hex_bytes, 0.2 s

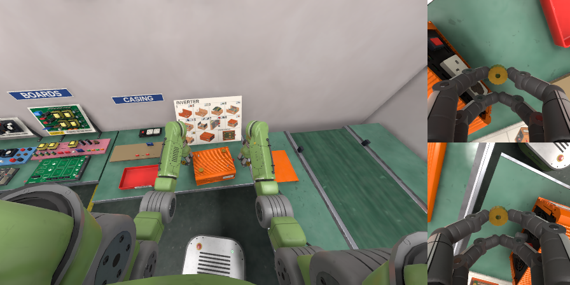R 182 694 412, 0 100 0, -86 0 -51, 19, tips 19 -18 146, 18 18 146, -18 6 142, -18 -6 142. L -167 711 430, 0 100 0, -91 0 42, 19, tips 18 16 147, 18 -19 147, -18 -5 143, -18 6 143. Base. Head 7 52. Camera 1604, 0 79 62, 100 0 0

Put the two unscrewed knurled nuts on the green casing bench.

8007E28DC8017F7CC2F6980080080080080080080080080080080080080780B8B580B80BBB7F73800800800800800800800800800800800800800800800800800
